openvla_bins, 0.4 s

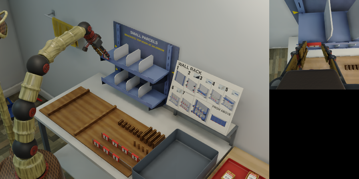R -201 -238 2069, 35 44 83, 74 41 -53, 49. Camera 1425, 1 -80 -60

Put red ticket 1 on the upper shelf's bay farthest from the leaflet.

131 135 136 128 128 128 73
